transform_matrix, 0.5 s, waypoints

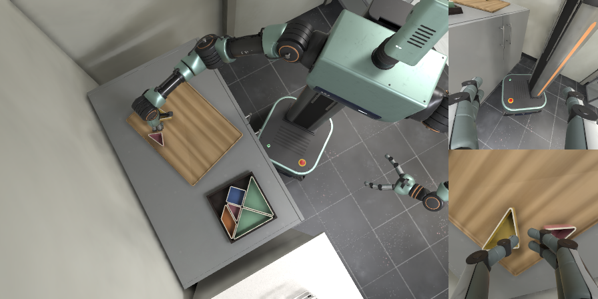R 414 -624 84, -7 -3 -100, 83 55 -7, 14, tips 0 -16 145, 12 15 147, -12 16 146. L 165 327 50, -21 -82 -53, -98 16 14, 126, tips 0 75 145, 12 -74 147, -12 -74 147. Base. Camera 597 -210 1393, -15 -8 -99, -46 89 0
right matrix: -0.548 0.834 -0.068 0.414 0.836 0.547 -0.027 -0.624 0.014 -0.072 -0.997 0.084; gripper: 0.014; thumb: 0.000 -0.016 0.145; index: 0.012 0.015 0.147; middle: -0.012 0.016 0.146
left matrix: 0.029 -0.978 -0.208 0.165 -0.546 0.158 -0.822 0.327 0.837 0.138 -0.530 0.050; gripper: 0.126; thumb: 0.000 0.075 0.145; index: 0.012 -0.074 0.147; middle: -0.012 -0.074 0.147
base: 0.000 0.000 0.000

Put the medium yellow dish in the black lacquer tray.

right matrix: -0.620 0.782 -0.058 0.405 0.785 0.618 -0.046 -0.642 0.000 -0.074 -0.997 0.078; gripper: 0.015; thumb: 0.000 -0.017 0.145; index: 0.012 0.015 0.146
left matrix: 0.030 -0.978 -0.208 0.165 -0.547 0.159 -0.822 0.328 0.837 0.138 -0.530 0.050
